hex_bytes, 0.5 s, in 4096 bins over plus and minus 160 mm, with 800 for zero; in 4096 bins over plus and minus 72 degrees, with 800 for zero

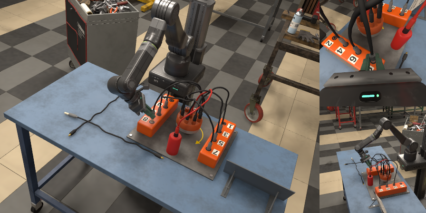R 94 910 1082, 72 69 7, 11 -1 -99, 15. Base. Camera 1028, 9 62 78, 99 -14 0

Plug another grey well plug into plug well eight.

7AF7FE84A800800800FFB800800800
